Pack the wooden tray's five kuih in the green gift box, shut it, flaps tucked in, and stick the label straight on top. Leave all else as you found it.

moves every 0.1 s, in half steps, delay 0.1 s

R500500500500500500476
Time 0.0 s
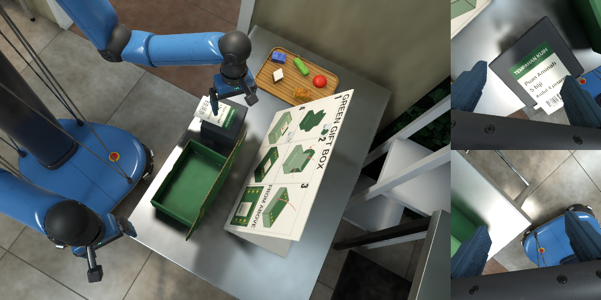C569 R450721270514599496412510453094e372688303 L522719365508599489405505468094e444686390

R488504495500514498500 L484498499501512494500
R473512488503536492500 L460496496499532484500
R459520484505552488500 L446496497500544476500
R453518484505558488500 L446494497504548474500
R453518486505560488500 L452496498508548477500
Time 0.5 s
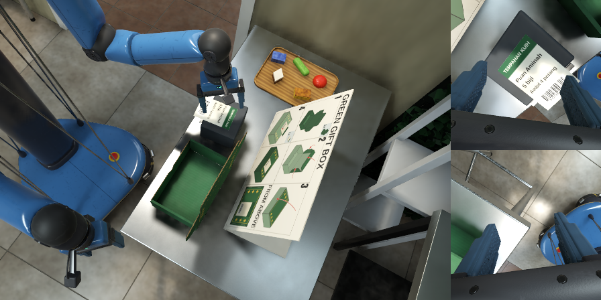C569 R442725267519598493403518487070e363690306 L513718365520597486402520498094e429690393

R453518488505562486500 L458498500510546477476
R449516487507564485500 L460500500512546477500
R445514489508568483500 L462500499514546479500
R443510491510572483500 L462500501516546479500
R438508492512574481500 L464498501516548479500
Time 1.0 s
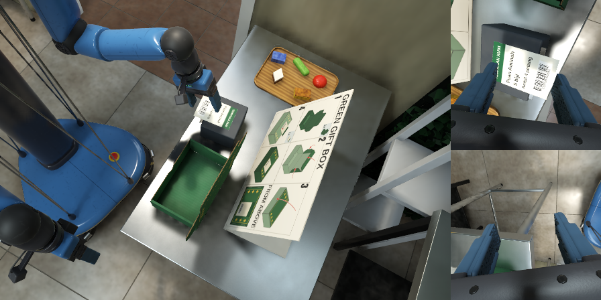C569 R428729264527595485418531548070e346691314 L501718365534593485418537543070e411691399

R436504492512576477500 L466498501518546482500
R438498496512576477500 L466500501518546482500
R440494499514576477500 L468500501518546480500
R440492501514574475500 L468498501520546480500
R442488503514572473500 L464498501520544482500
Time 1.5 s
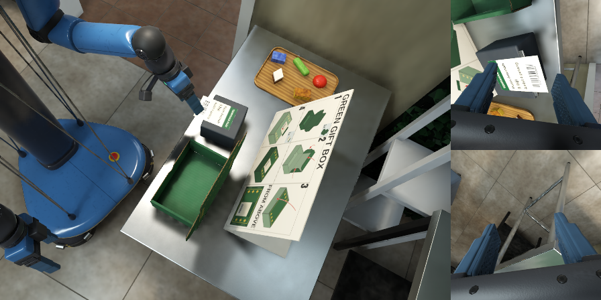C569 R411729264533591475479533592070e329689327 L492718365545588483454539580070e395689406

R445484505514570473500 L462498501520544480500
R449480505514566473500 L462496499520544480500
R451478508514562473500 L460494498520544480500
R455478508512556475500 L458492498520546480500
R461476507512554475500 L456492498518546480500
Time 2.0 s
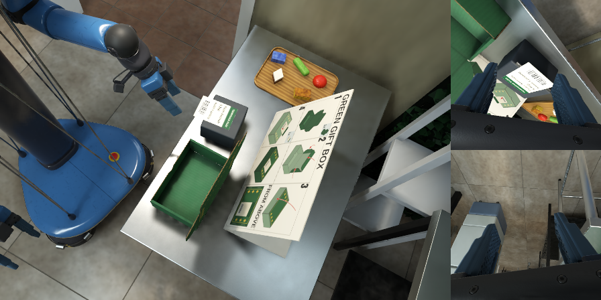C569 R397723266537586464544518588070e318682342 L481716365553582478499526596070e381683416

R463474507512552475500 L456496500520546484500
R465474509512548475500 L458502502521546488500
R475482506508534483500 L463508505523546492500
R490492501503514492500 L467512507527546494500
R498498500 L477510506520534496500
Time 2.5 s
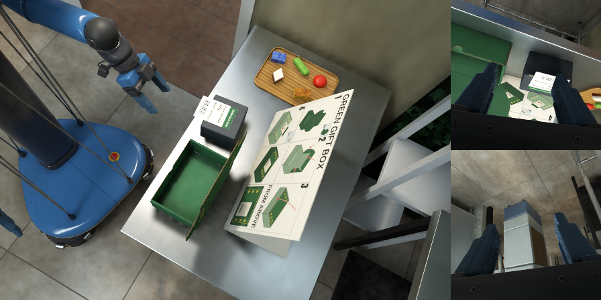C569 R389718267539582457574500568070e313676351 L470717366551581472544504590070e371676423

R500500500500500500500 L490504503
L498500500502502500500
hold
hold
B501504500
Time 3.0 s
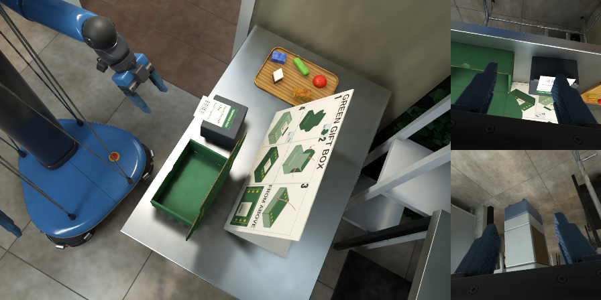C569 R389718267539582457574500567070e313676351 L468718367550582472549500587070e370676423

B502514498
B504526497
B507538496
B509546495
B509550494
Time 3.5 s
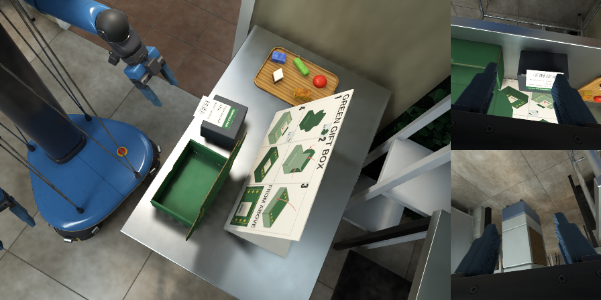C569 R400718277539582457575500567070e325676363 L480717376550582471550500586070e383676434

L504502502 B509550494
B508546494
B507538495
B505527497
B503515498
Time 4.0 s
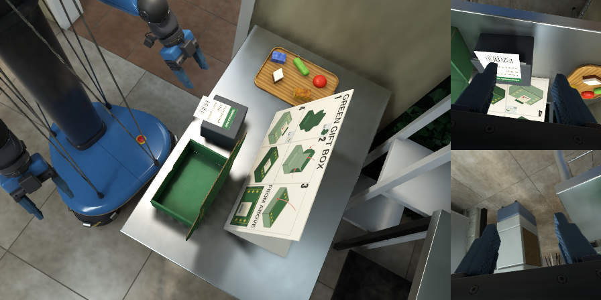C569 R416717293537582456576500565070e342676379 L499718390549582470552500585070e402676448

R496502496
hold
hold
hold
hold
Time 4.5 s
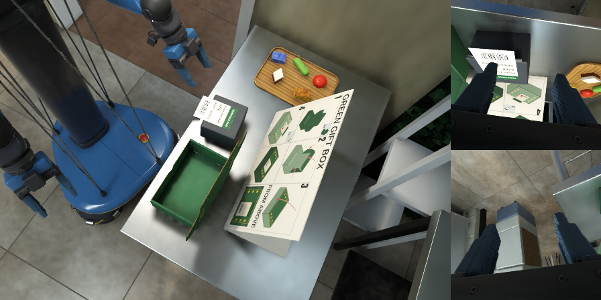C569 R416718292538582456576500565070e343676379 L499718389549582470552500585070e403676449

hold
L536506505497480494500
L568510508495458490486
L581512511495450488500
L589514518497450490500
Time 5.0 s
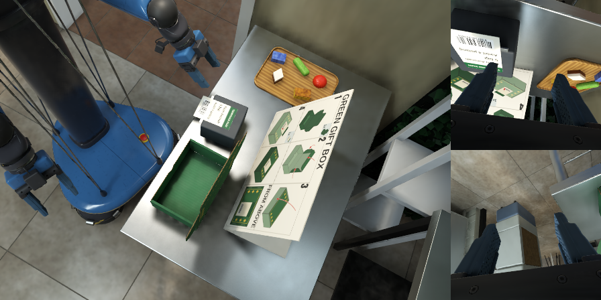C569 R416718293538582456576500565070e343676379 L511720391560578481530500596070e410680447

L600518531498450496500
L607522542500448502500
L607522544502448504500
L602522545501450508500
L596526545497450512500
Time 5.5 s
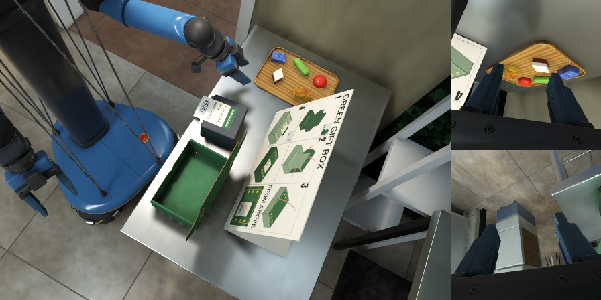C569 R417718293538582456576500565070e343676379 L539726401561579511483500598056e432690429

L591528542495450514500
L585530540495452516500
L575530535492456517500
L542518520495474512500
L511504507
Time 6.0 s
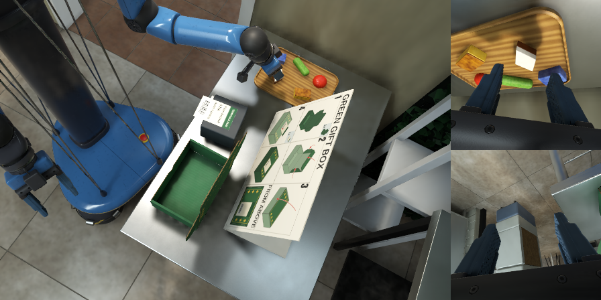C569 R417718293537582456576500565070e343676379 L560733410542587527446500584056e459690418

L498498502
L498496500500500498500
hold
hold
hold
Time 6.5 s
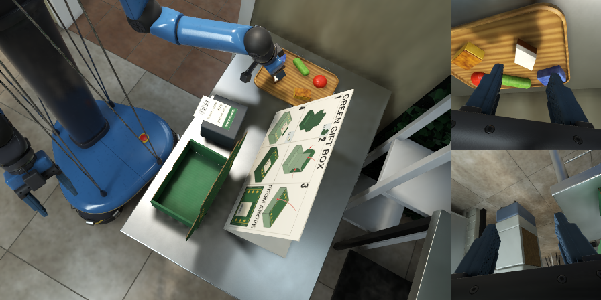C569 R416718293538582456576500565070e343676379 L560733410542586527445500584056e459690418

hold
L519528512500498500500
L536556521500496500500
L530562519
L515554509
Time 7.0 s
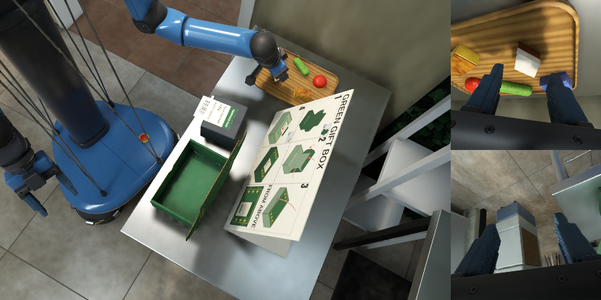C569 R416718293538582456576500565070e343676379 L565743414541587528444500583056e464690418

L504534502
L500510500500500500500
hold
L500498500500500500497
hold
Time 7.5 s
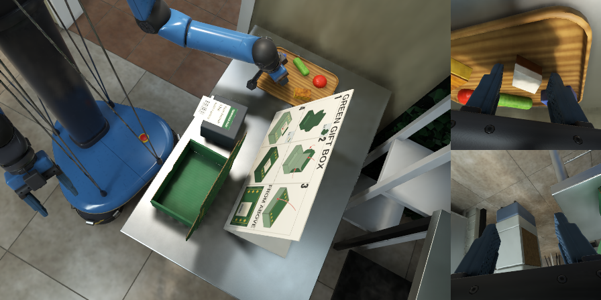C569 R416718293538582456576500565070e343676379 L566747414541587528444500583056e465689417

L500500500
hold
L500500500500500500497
hold
L500498500500500500497
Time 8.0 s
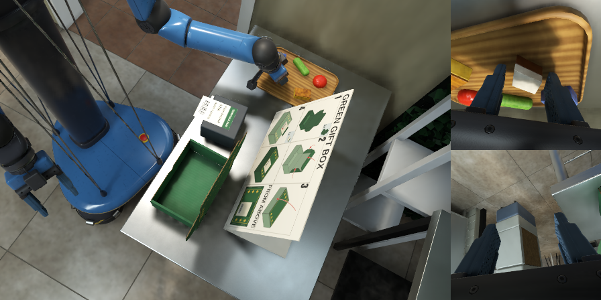C569 R417718293537582456576500565070e343676379 L566747414541587528444500583050e465689417

hold
L500500500500500500497
hold
L500500500500500500497
hold
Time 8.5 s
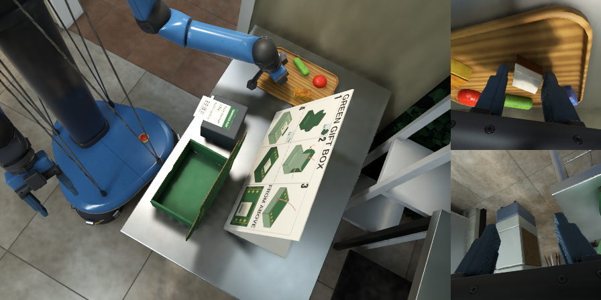C569 R417718293537582456576500565070e343676379 L566747414541587528444500583041e465689417

L500498500500500500497
hold
L500500500500500500497
hold
L500500500500500500497
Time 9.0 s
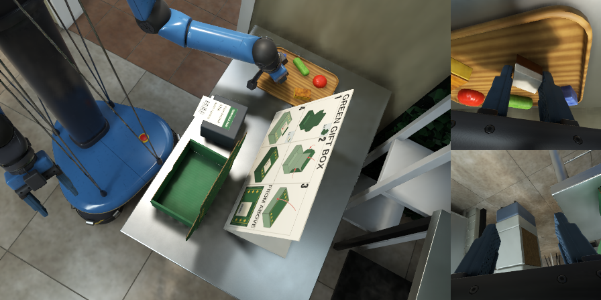C569 R417718293537582456576500565070e343676379 L566747414541587528444500583035e465689417

hold
L498500500500500500497
hold
hold
L500500500500500500497
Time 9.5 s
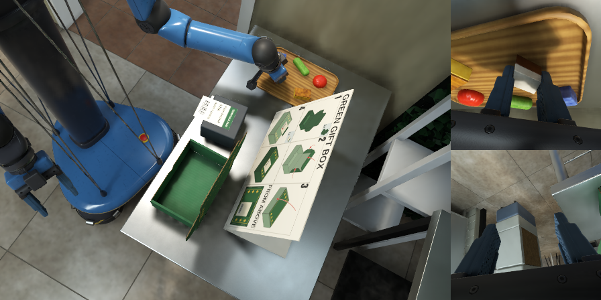C569 R417718293537582456576500565070e343676379 L566747414541587528444500583031e465689417

hold
hold
L500460498
L495422491500502498500
L473418461505514492500
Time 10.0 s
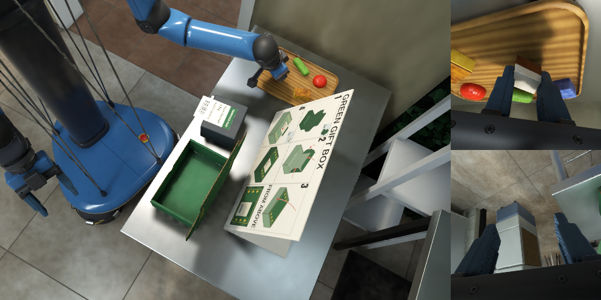C569 R417718293537582456576500565070e343676379 L566739413542586528444500583030e464690417

L452432431509528487500
L438448410510534481500
L433462402510538479500
L431466401508540481500
L431466401503542486500
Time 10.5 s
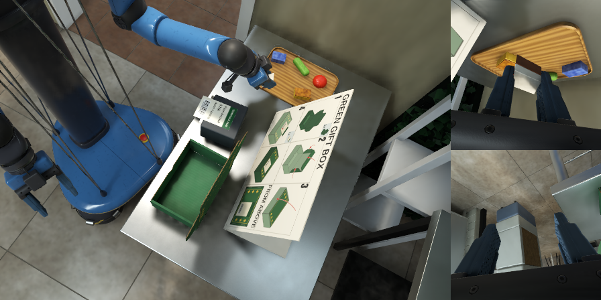C569 R416718293537582456576500565070e343676379 L549725390563576518473500596030e446691422

L429466399501542492500
L427468399500540498500
L425478397500538502500
L423490395500534504500
L423502395499530506500
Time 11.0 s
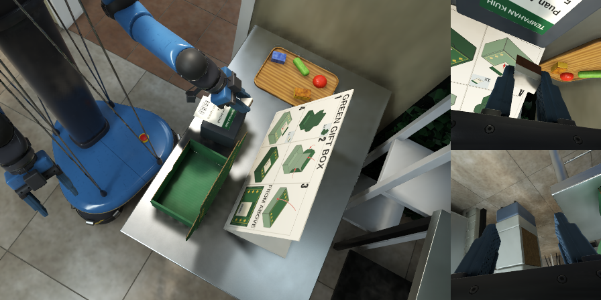C569 R417718293537582456576500565070e343676379 L528718362567574495509500600030e442691428

L423508393501530508500
L423516395503532514500
L421526397504534518500
L419534398506536523500
L424536407508534523500
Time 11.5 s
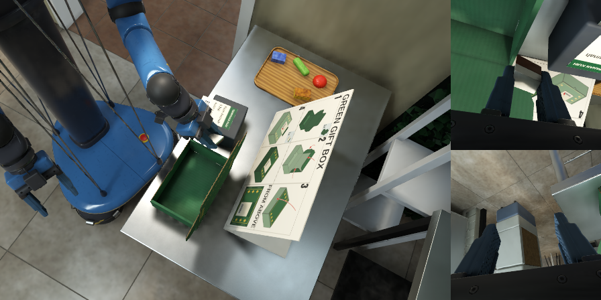C569 R417718293537582456576500565070e343676379 L506724334552583479538499593030e447691419

L453524444505522516500
L482508480
L496502500500502502500
hold
L500504500
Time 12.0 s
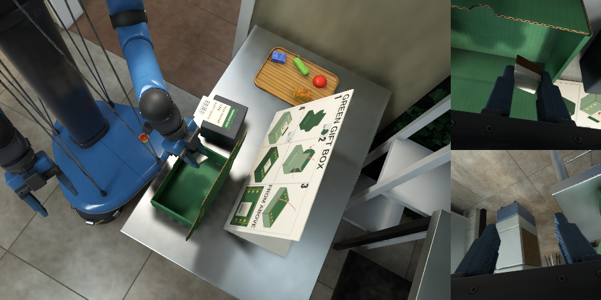C569 R417718293537582456576500565070e343676379 L500727327544587477547500588030e449691415

L500532500500502500500
L500562500
L498574502
L498568502
L500554502
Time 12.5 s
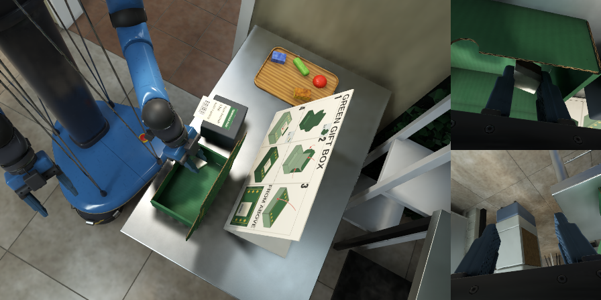C569 R417718293537582456576500565070e343676379 L500742327544587477547500588030e448691417

L500538500498500500510
L498520500
L498506500
hold
hold
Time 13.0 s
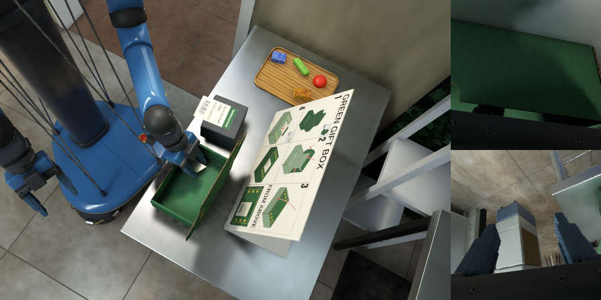C569 R417718293538582456576500565070e343676379 L500747327544586476547500588040e448691417

hold
hold
hold
L500498498
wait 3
L500458500
L500416502
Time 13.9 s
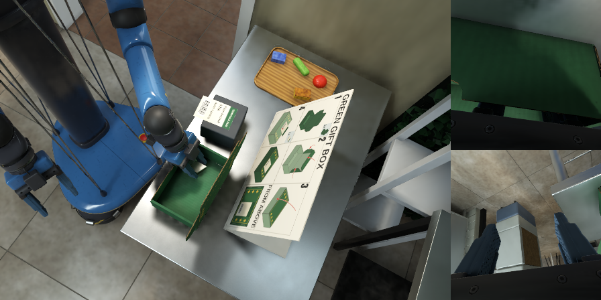C569 R417718293537582456576500565070e343676379 L500746327544587476547500588040e448691417

L505396509
L516398524500498496500
L537424554497494492500
L557460585495490488513
L567484602493488485500
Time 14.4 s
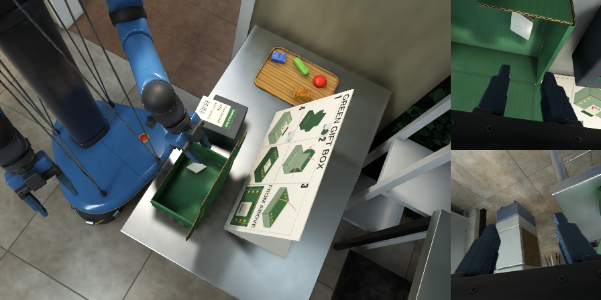C569 R417718293538582456576500565070e343676379 L506722335548584476545500589040e446691423

L569496605493488483500
L569500605495490486500
L567502604497490488500
L567504604497492488500
L567506604497494490500
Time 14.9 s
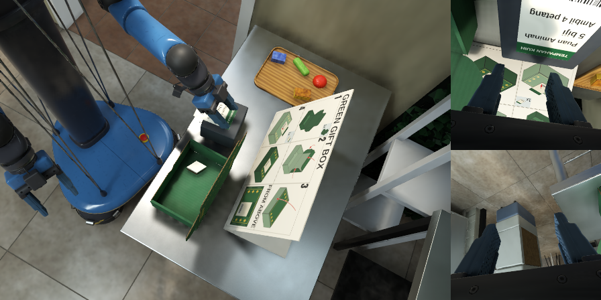C569 R417718293538582456576500565070e343676379 L525722363560577476536500593053e433690434

L565506604
L563506604
L563508606
L561512608502496500500
L556518609502494500500
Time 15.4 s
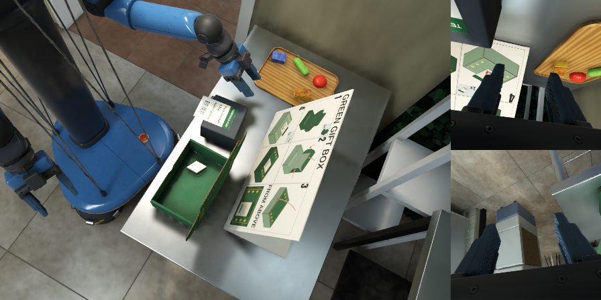C569 R417718293538582456576500565070e343676379 L543724392563574476535501594053e430690426

L550524611500494498500
L544528612500492496500
L538530616501490494500
L532526617501488494500
L526522611499490494500
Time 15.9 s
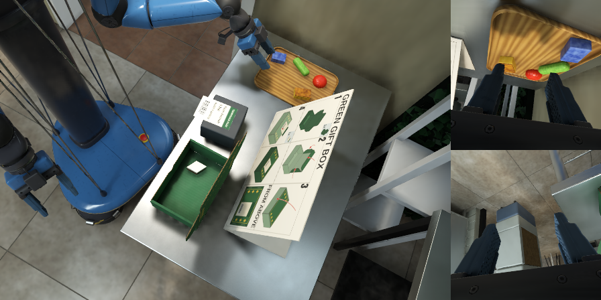C569 R417718293538582456576500565070e343676379 L555731422566572480528500596053e439691421

L516512570500494496500
L506504527
hold
hold
L531520491500496500500
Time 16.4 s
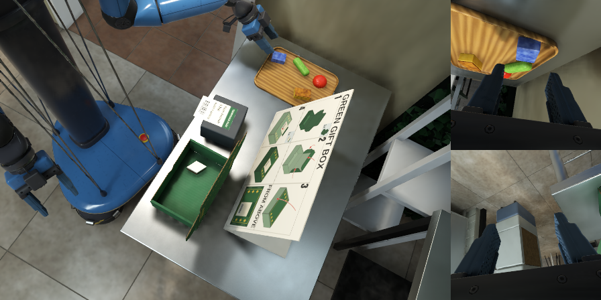C569 R417718293537582456576500565070e343676379 L558733434568571483525500597053e442691421

L560540485
L551550489500498500500
L527552494500498500500
L510532497
hold
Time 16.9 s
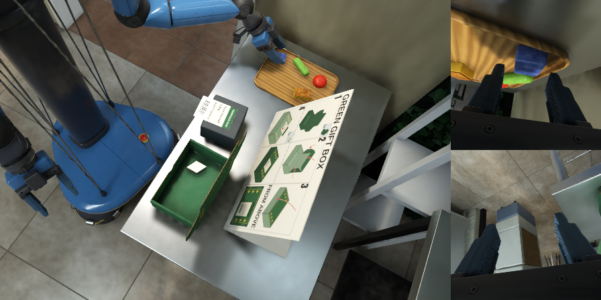C569 R417718293537582456576500565070e343676379 L569744432569571484523500597053e451691423

hold
L498498500500500500497
hold
hold
hold
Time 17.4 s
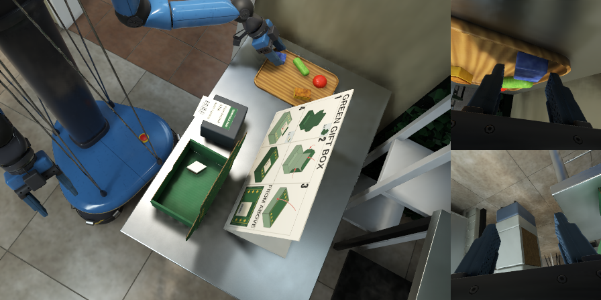C569 R417718293538582456576500565070e343676379 L568744431569571484523500597053e451691423

L500500500500500500497
hold
L500498500500500500497
hold
L500500500500500500497
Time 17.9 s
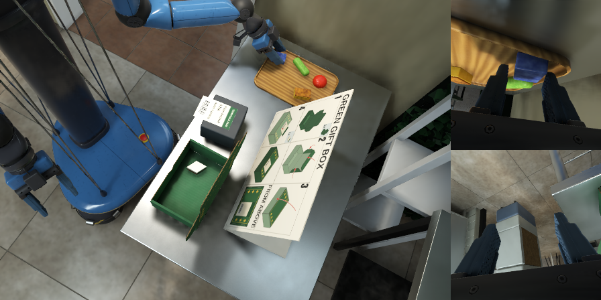C569 R417718293538582456576500565070e343676379 L568744431569571484523500597044e451691423

hold
L500500500500500500497
hold
L500500500500500500497
hold
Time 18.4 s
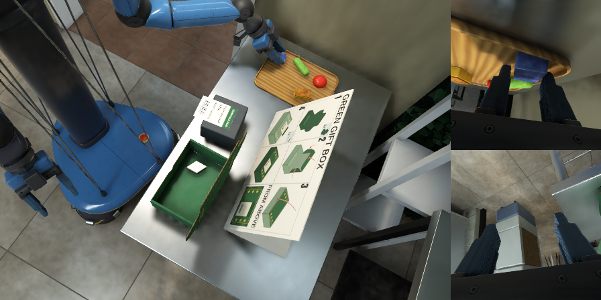C569 R417718293538582456576500565070e343676379 L568744431569571484523500597035e451691423

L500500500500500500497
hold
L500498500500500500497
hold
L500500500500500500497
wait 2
